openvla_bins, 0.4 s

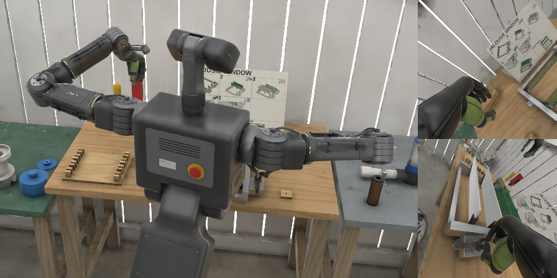R 176 126 1855, -2 74 67, -80 -41 44, 0, tips 17 36 106, 19 54 108, 6 43 71, -10 41 62, -21 39 57. L -266 -217 1934, -4 85 52, -37 47 -80, 26, tips 15 -26 125, 21 -67 125, 4 -67 125, -13 -68 122, -28 -70 109. Base. Camera 1134, 3 -85 -52

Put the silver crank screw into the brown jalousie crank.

129 129 128 128 128 128 0 128 128 128 128 128 128 128 128 128 128 128 128 128 128 128 128 128 128 128 128 128 69 128 128 128 128 128 128 128 128 128 128 128 128 128 128 128 128 128 128
